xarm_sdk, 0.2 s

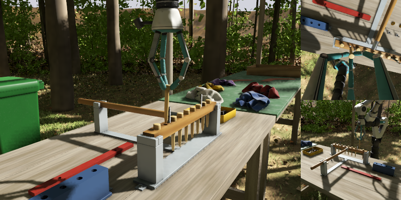R 374 -474 251, 0 0 -100, -92 -39 0, 14, tips 0 -12 198, 13 8 199, -12 7 199. Base. Camera 636 206 369, -29 -93 -21, -95 30 -1
arm.set_servo_cartesian([373.8, -474.1, 250.8, -179.9, 0.0, -66.9])
arm.set_gripper_position(69)
arm.move_thumb(0.0, -11.8, 198.5)
arm.move_index(12.8, 8.1, 198.9)
arm.move_middle(-11.6, 6.9, 199.3)
base.move(0.0, 0.0, 0.0)

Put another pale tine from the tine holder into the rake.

arm.set_servo_cartesian([375.6, -473.1, 210.4, -179.8, -0.1, -66.9])
arm.set_gripper_position(0)
arm.move_thumb(0.0, 0.2, 194.5)
arm.move_index(-6.9, -1.4, 190.9)
arm.move_middle(7.5, -3.3, 191.2)
base.move(-0.1, -0.2, 0.0)
